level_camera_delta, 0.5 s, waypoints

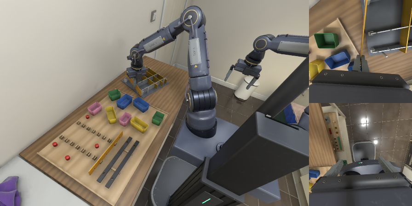R 525 411 644, 0 100 0, 90 0 -43, 110. L -37 585 746, 0 100 0, 86 0 52, 2. Base. Camera 695, 10 70 71, 99 -15 0

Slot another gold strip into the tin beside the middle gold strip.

R500500500500500500500 L555503616500469500498 B500500500
